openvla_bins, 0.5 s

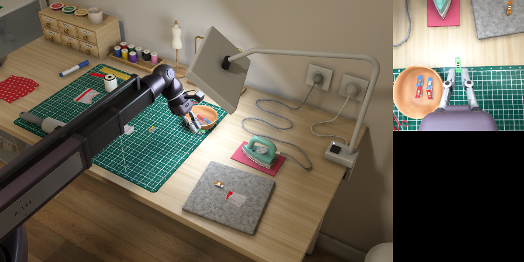R -2 -9 1360, 50 81 30, -51 56 -65, 9. Camera 943, 0 -76 -65

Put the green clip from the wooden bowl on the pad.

138 190 60 132 125 133 0
